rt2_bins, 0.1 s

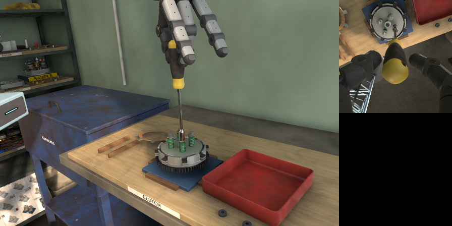R 704 -26 309, 0 0 -100, 44 -90 0, 41, tips 0 -33 176, 30 124 157, 0 31 178, -30 118 163. Camera 723 -590 371, -7 94 -32, 100 5 -7

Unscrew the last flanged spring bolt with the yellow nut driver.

0 127 128 128 128 128 94 191 128 130 128 128 128 128 128 125 128 128 130 126
